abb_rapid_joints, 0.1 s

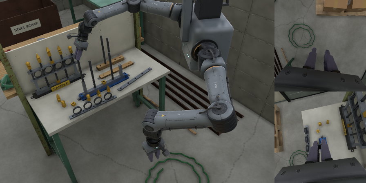R joints 103 24 -119 52 -48 23 -82, 756 -229 343, 40 25 -88, 53 -84 0, 12. L joints 82 87 -103 113 -71 -8 48, 331 474 175, 0 0 -100, 92 38 0, 26. Torso joints 469. Base. Camera 411 1201 1260, -2 -75 -66, -100 7 -5
T_ROB_R: MoveAbsJ [102.9,23.8,-119.1,52.0,-47.9,22.9,-82.4], vmax, fine, tool0;
T_ROB_R: g_MoveTo 11.7;
T_ROB_L: MoveAbsJ [82.0,86.9,-103.1,113.4,-70.7,-8.4,47.6], vmax, fine, tool0;
T_ROB_L: g_MoveTo 26.5;
Set_torso [469.3];
Set_base [0.0,0.0,0.0];

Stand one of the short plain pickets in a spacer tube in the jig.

T_ROB_R: MoveAbsJ [100.0,23.7,-119.0,51.4,-45.6,21.6,-82.6], vmax, fine, tool0;
T_ROB_R: g_MoveTo 0.0;
T_ROB_L: MoveAbsJ [82.0,86.8,-103.1,113.3,-70.7,-8.4,47.6], vmax, fine, tool0;
